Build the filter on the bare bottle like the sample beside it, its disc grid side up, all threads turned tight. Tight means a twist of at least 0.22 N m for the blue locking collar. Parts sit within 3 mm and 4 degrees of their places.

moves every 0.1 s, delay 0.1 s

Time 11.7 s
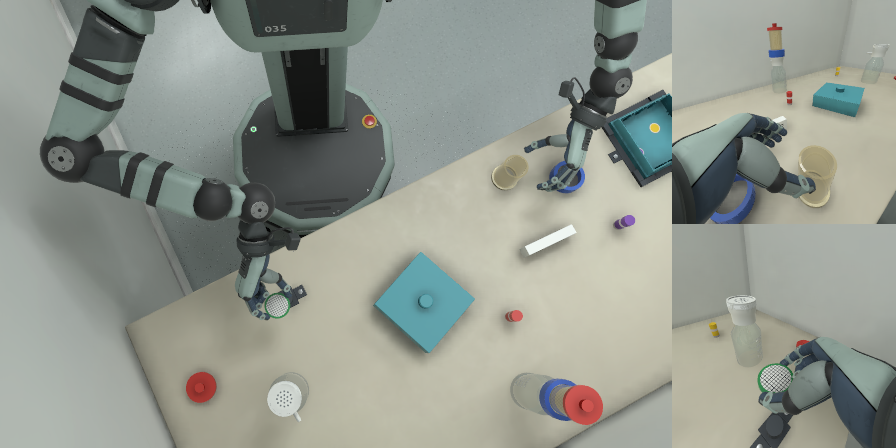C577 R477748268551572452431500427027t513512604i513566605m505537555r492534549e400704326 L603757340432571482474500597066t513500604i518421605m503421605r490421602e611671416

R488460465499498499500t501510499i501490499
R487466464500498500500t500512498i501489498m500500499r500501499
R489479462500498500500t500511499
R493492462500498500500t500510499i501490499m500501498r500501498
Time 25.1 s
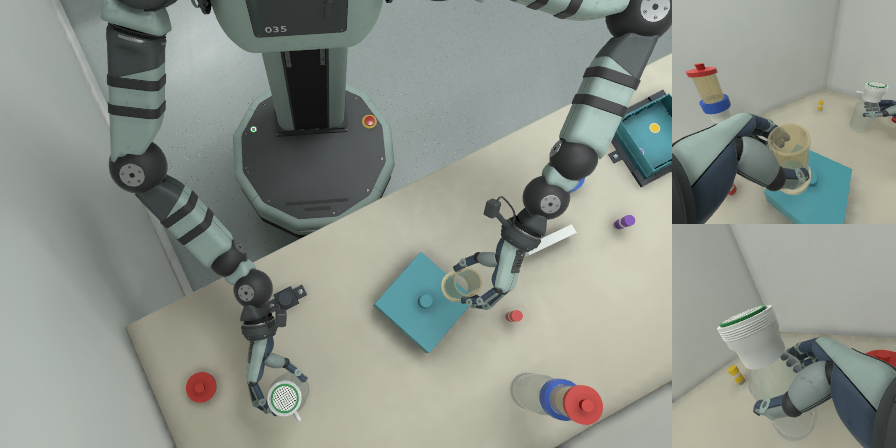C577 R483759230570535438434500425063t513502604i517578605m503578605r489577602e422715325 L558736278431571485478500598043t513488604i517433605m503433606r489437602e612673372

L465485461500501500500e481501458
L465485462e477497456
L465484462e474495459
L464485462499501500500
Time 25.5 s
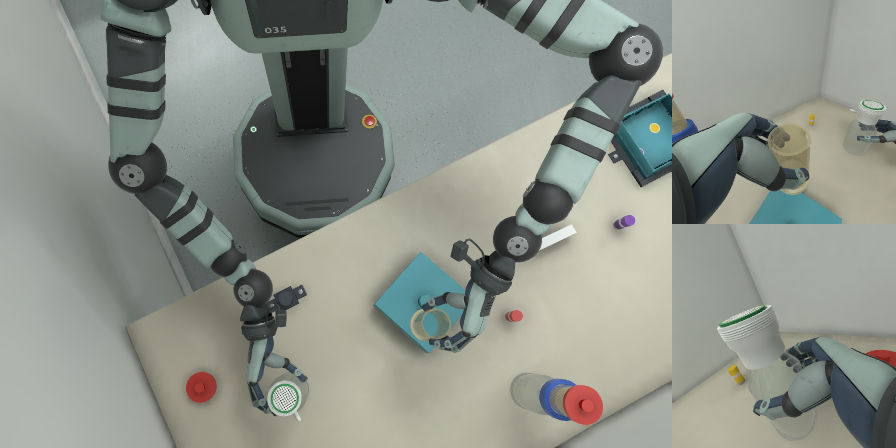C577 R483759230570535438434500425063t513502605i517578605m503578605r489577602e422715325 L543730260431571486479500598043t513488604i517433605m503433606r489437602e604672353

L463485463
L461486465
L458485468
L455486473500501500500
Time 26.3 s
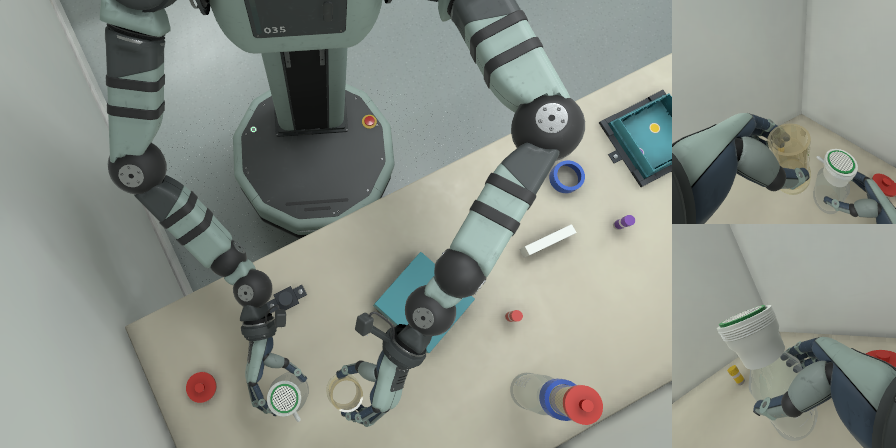C577 R482759230570535438434500425063t513502604i517578605m503578605r489577602e422715325 L507720235430571487482500598043t513488604i517433605m503433606r489437602e574668325

L465500494500501499500
L472501495
L478502497
L488502500
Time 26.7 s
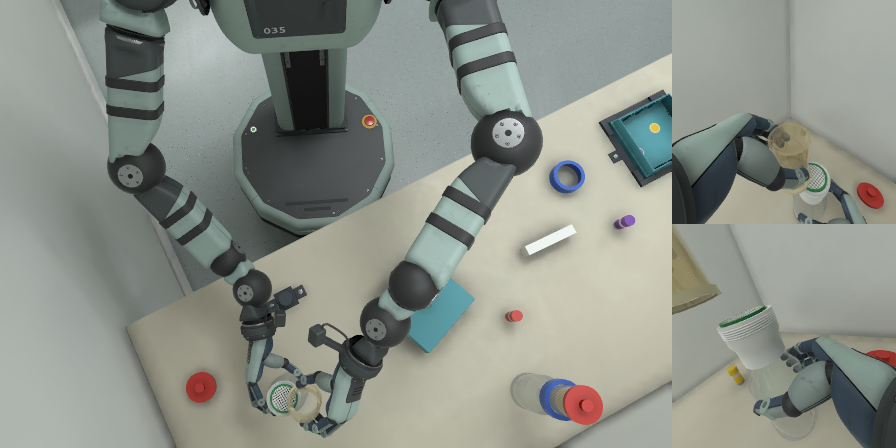C577 R482759230570535438434500425063t513502604i517578605m503578605r489577602e422715325 L493720231431571488482500598043t513488604i517433605m503433606r489437602e560670320

L497500501
L501499501
hold
hold
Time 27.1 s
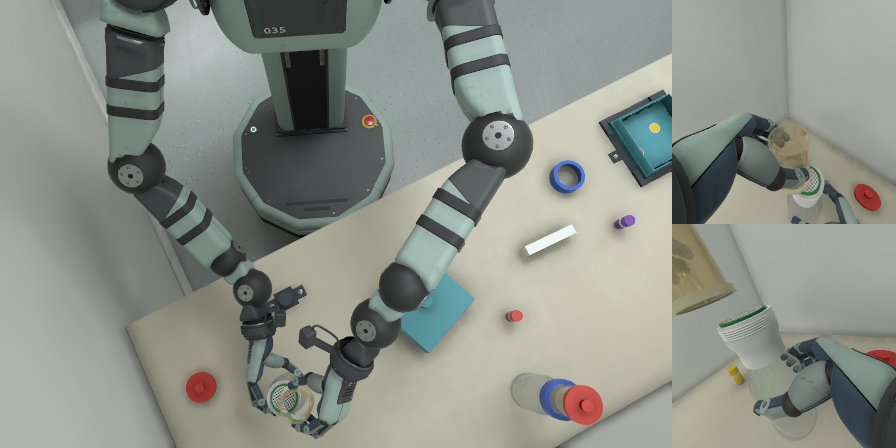C577 R482759230570535438434500425063t513502604i517578605m503578605r489577602e422715325 L491721231431571487482500598043t513488604i517433605m503433606r489437602e557670320

hold
L500498502
L500498503
hold
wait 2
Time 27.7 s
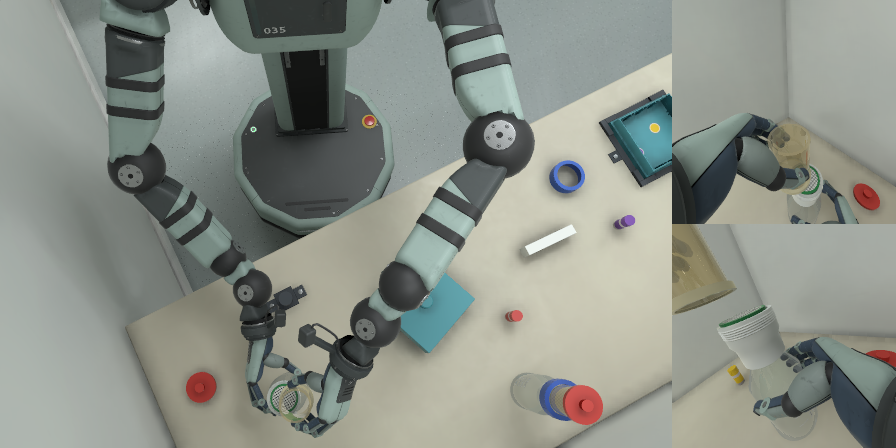C577 R482759230570535438434500425063t513502604i517578605m503578605r489577602e422715325 L490721231431571487482500598043t513488604i517433605m503433606r489437602e558670320

L493503501500500499500
L486507502500500498500
L484509503500500498500
L488509502499500498500
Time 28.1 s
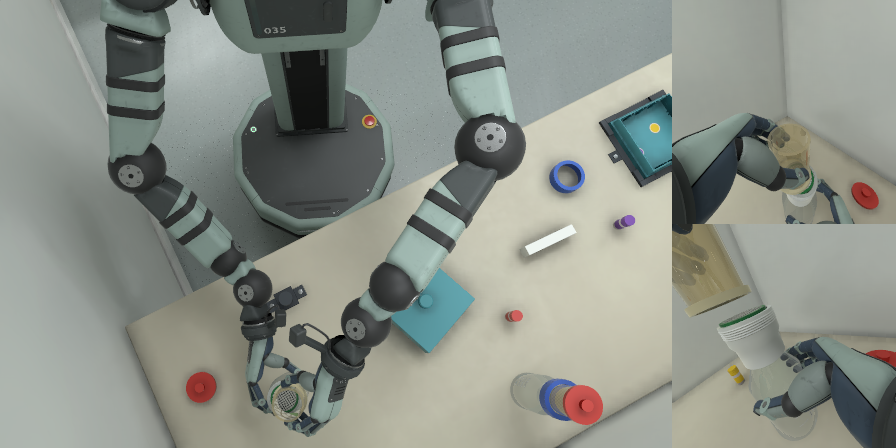C577 R482759230570535438434500425063t513502604i517578605m503578605r489577602e422715325 L487723231432572488482501598043t513488604i517433605m503433606r489437602e555671319

L494508502
L498506501
L500503501
hold
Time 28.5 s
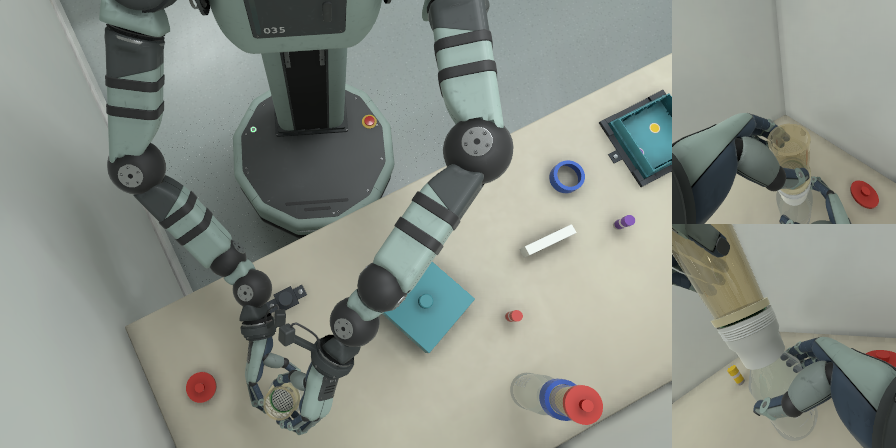C577 R482759230570535438434500425063t513502604i517578605m503578605r489577602e422715325 L484726231433573487483502598043t513488604i517433605m503433606r489437602e552672319

hold
Rt499525498m501493499r501495501
L501497502
L501496501501500499500
L500497500502500499500
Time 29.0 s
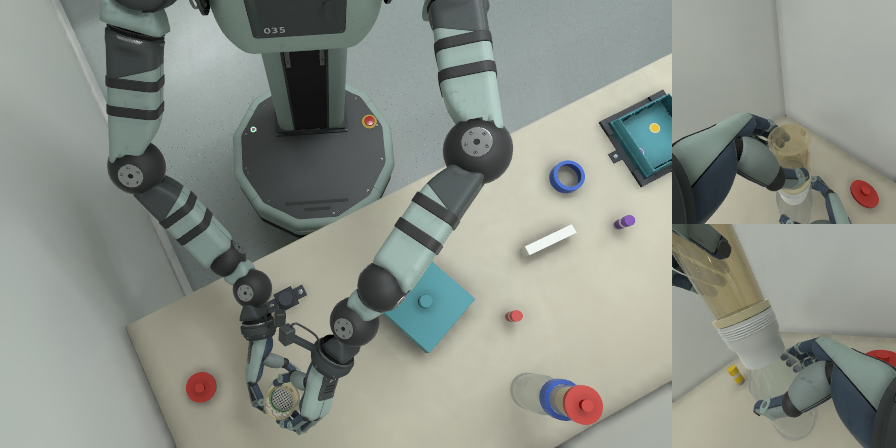C577 R482759230570535438434500425063t513502604i518578605m504578605r490577602e422715325 L484726231433573487483502598043t513488604i517433605m503433606r489437602e552672319

L500500501
Rt499524498i500487500r500496500 L500501502
L501502502
L500502502
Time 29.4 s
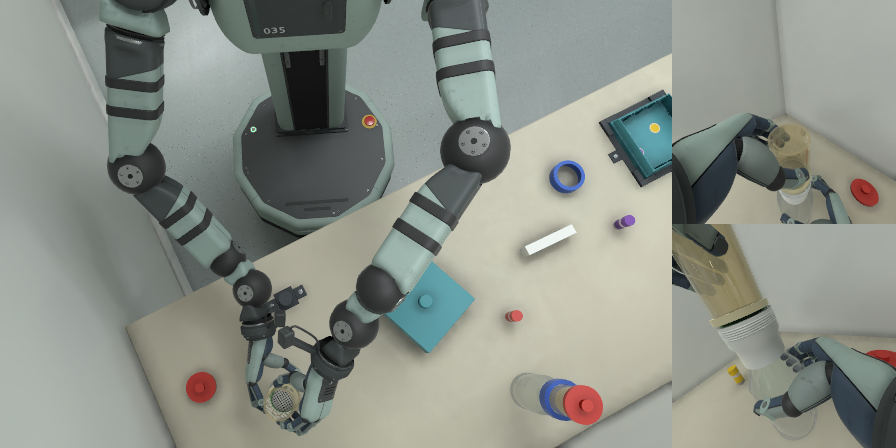C577 R482759230570535438434500425063t513502604i518578605m504578605r490578602e422715325 L484726231434574488483500598043t513488604i517433605m503433606r489437602e551672318

hold
Rt499522499i499489501m500494500
Rt499521499
Lt500486498m500506498r501501500
Rt500525498i500487500m500493500 Lt500489499i500506500m500504499
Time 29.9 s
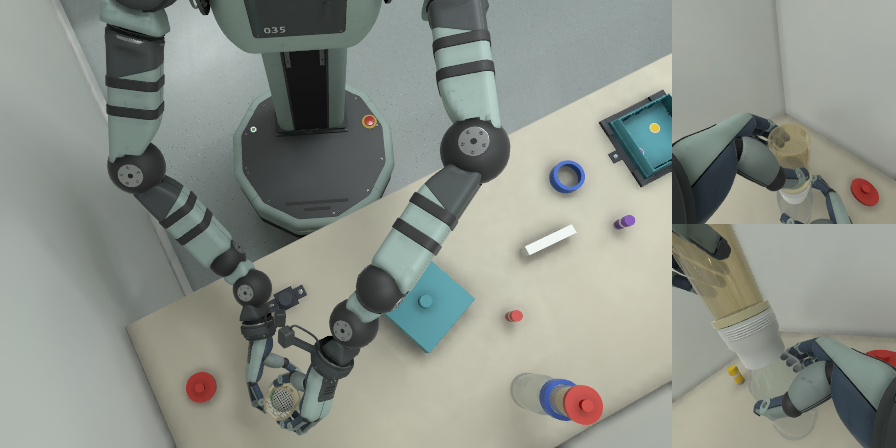C577 R482759230570535438434500425064t512502604i518578606m504578605r489578602e422715325 L484726231434574488483500598043t513488604i517433605m503433605r489437602e551672318

Rt500527498i500486500 L500500501500499500500t500496500i500502500m500501500r500501500
L501500501500498500500t500501500i500499500m500500501r499500500
Rt500526498 L500500502500498500500m500499500r499499500
Li500499500m500499500r500498500
Lt500501500i500499500m500498500r500498500
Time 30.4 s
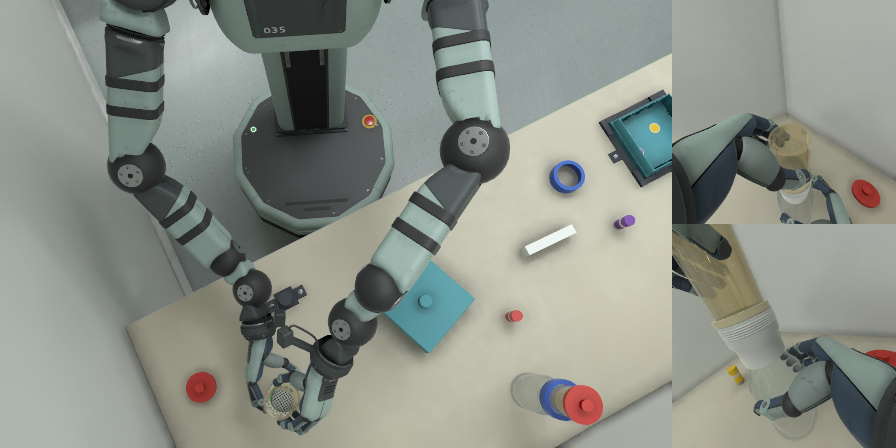C577 R482759230570535438434500425063t512502604i518578606m504578605r489578602e422715325 L484727231434574487480500598046t513490604i518432605m503432606r489437602e551672318

Rt500524498i499487500 Lt500503500i500497500m500497500r500496500
Lt500507500i500494500m500494500r500491500
Lt500509500i500491500m500492500r500487500
Lt500508500i500492500m500492500r500489500
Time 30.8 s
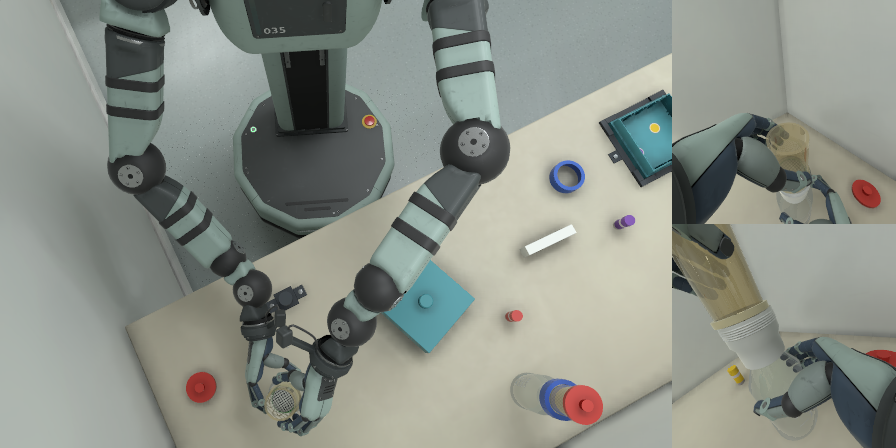C577 R482759230570535438434500425063t512502604i518578606m504578605r489578602e422715325 L484727231434574487480500598056t513495605i518427605m503427606r489429602e551672318

Rt500522499i500488501m500494500 L503498502
L513497504500501500500
Rt500521499i500489500 L525495506
Rt500523499i499488500 L538494509500497500500
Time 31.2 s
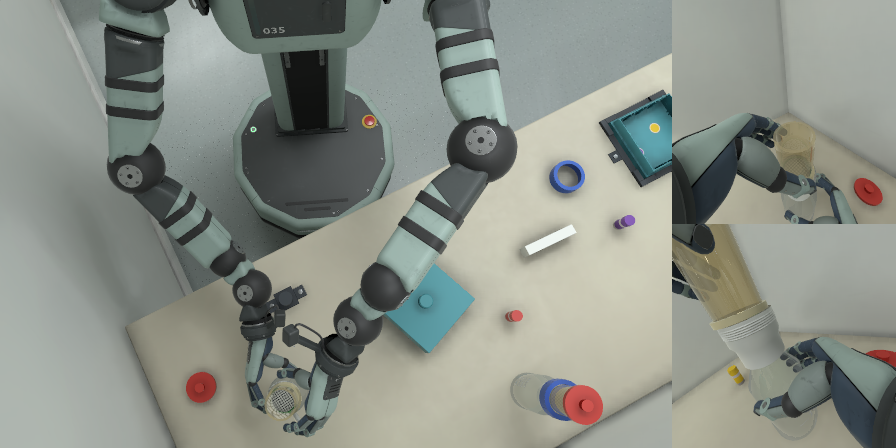C577 R482759230570535438434500425064t513502604i518578606m504578605r489578602e422715325 L488726232434574487481500598068t513501604i518421605m503420606r489421602e553672319

Rt500524498i499487500 L546493512500492500500e539495510
L550495514500488500500e541499514
L550498516500485500500
Rt500523499i500488501 L550501517501483500500
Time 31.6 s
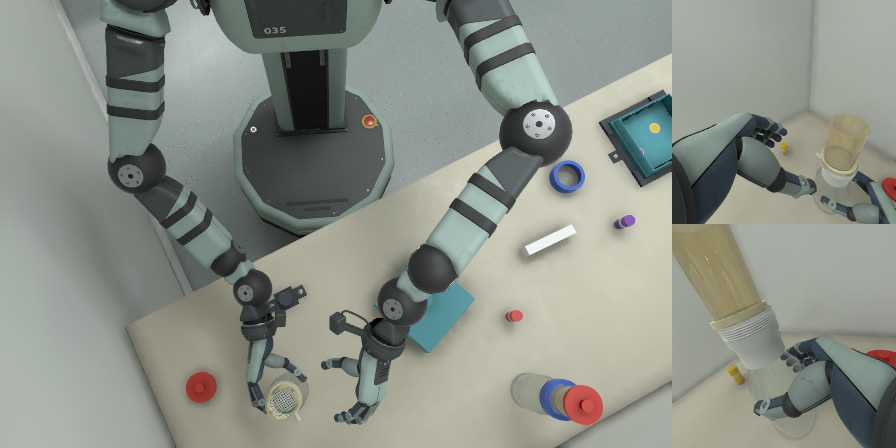C577 R482759230570535438434500425063t513502604i518578606m503578605r489578602e422715325 L508724237437574478468500595069t513501604i518421605m503420606r489421602e570669324

L548503518501482500500
Rt500521499 L546504521500482500500
Rt501523499 L543506525500482500500
Rt501525498i499487500m500493500 L540507528501482500500
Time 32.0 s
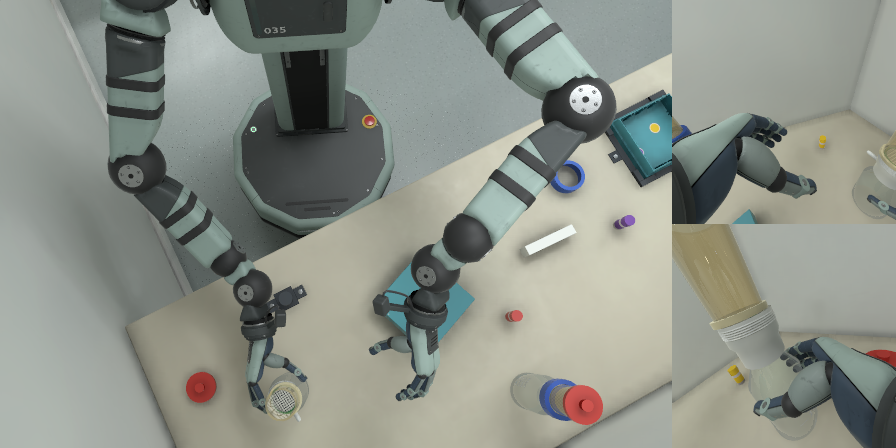C577 R482759230570535438434500425064t513502604i518578606m503578605r489578602e422715325 L529726244445574462443500582069t513501604i518421605m503420606r489421602e585668332

Ri499486500 L537507529501482500500e519505516
Rt501526498 L533508531500481500500
Rt501525498 L531509533500481500500
L529508533501482500500
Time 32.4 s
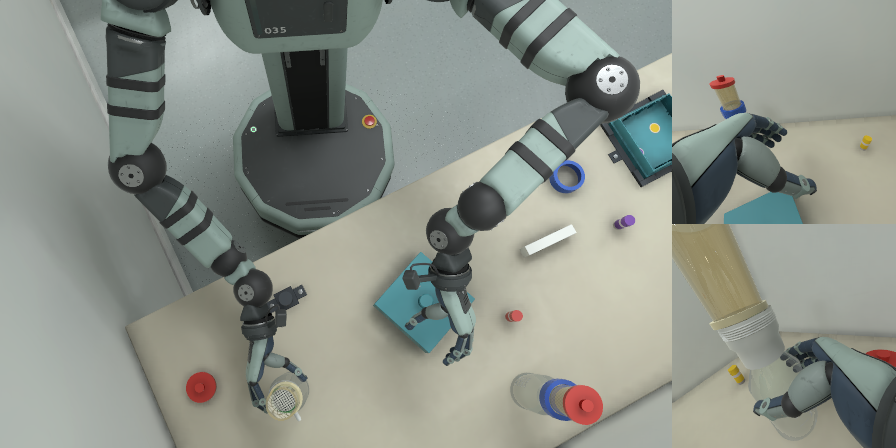C577 R483759230570535438434500425063t513502604i518578606m503578605r489578602e422715325 L546730257457574449423499563069t513501604i518421605m503420606r489421602e594670340

L528508533501482499500
L528509533501482499500
Rt501524498i500488500 L526509532501482500500
L522507527501484500500e492498490
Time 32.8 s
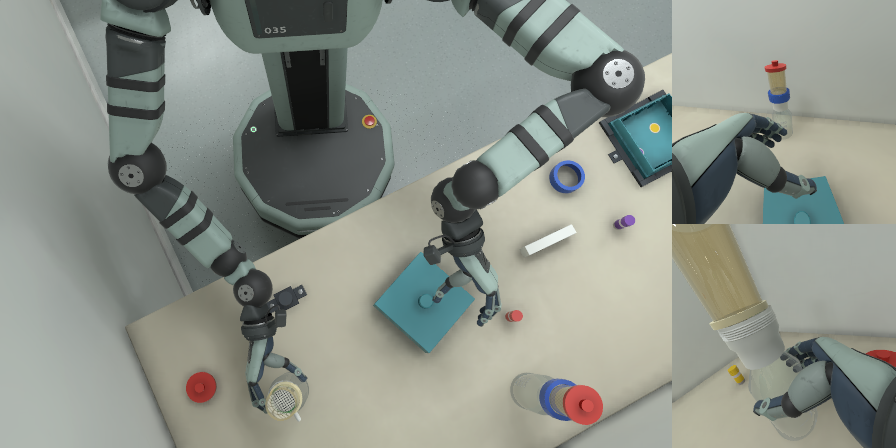C577 R482759230570535438434500425063t513502604i518578606m503578605r489578602e422715325 L559733271473575440409499540069t513501604i518421605m503420606r489421602e597671343

L517506522501487500500e487484487
Rt501522499m500494499 L515505520501488500500e480468482
Rt501521499i499489500 L519506524501486500500e472461479
Rt500520500m500495500 L525507529500483500500e468462480
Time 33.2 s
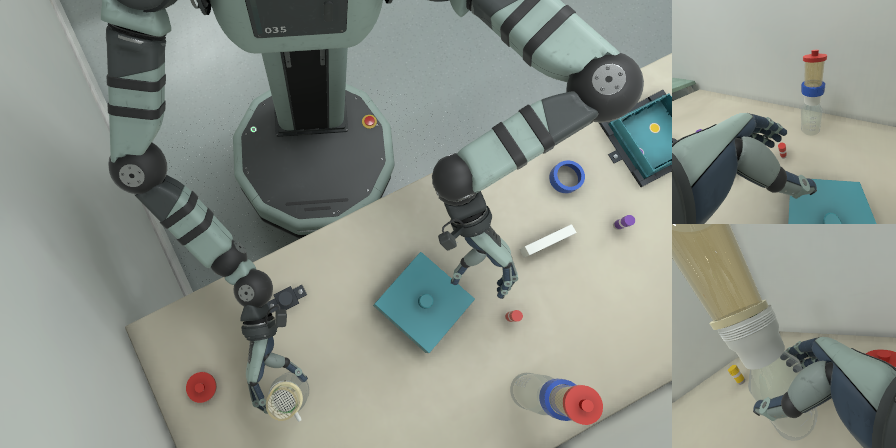C577 R483759230570535438434500425063t513502604i518578606m503578605r489578602e422715325 L568736281485575436402499522069t513501604i518421605m503420606r489421602e592665338

Rt500519499i499490500 L529508532500481500500e469472483
L529508533501480500500e472483486
Rt501522499i500489501m500494500 L528509534501481500500e475489488
Rt501521499 L526509534501481500500e477492489
